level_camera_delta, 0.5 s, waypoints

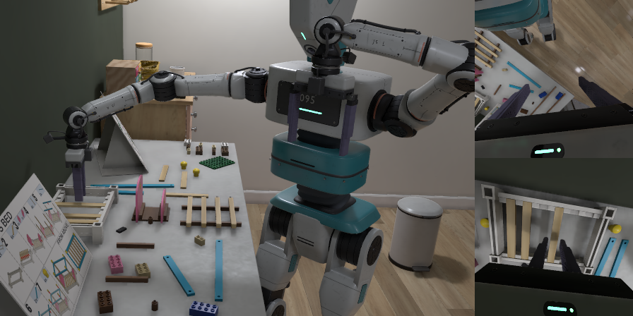R -468 691 1533, 1 100 2, -7 -2 100, 31. L 208 354 1152, 0 100 0, 78 0 -63, 128. Base. Camera 772, 2 33 94, 100 -6 0

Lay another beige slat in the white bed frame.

R617404474514473469511 B500500500
